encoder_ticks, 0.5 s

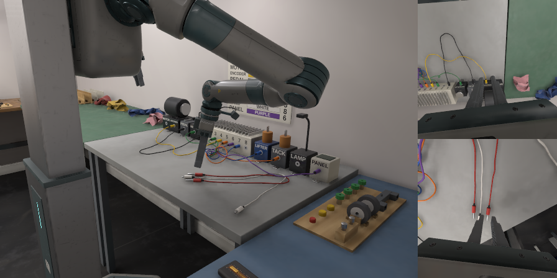R joints 52 45 -97 132 -124 75 136, 308 -141 77, -15 16 -98, -72 -69 -1, 22. L joints 76 91 -84 127 -104 73 -137, 449 499 293, 24 1 -97, -8 100 -1, 22. Torso joints 873. Base. Camera -338 -924 460, 64 72 -28, 75 -66 0
2638,2558,949,3551,632,2901,3593,22,2913,3080,1095,3494,868,2881,491,22,873,0,0,2048

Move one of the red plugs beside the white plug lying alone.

2592,2544,935,3476,594,2857,3542,22,2913,3080,1095,3495,868,2881,492,22,873,0,0,2048
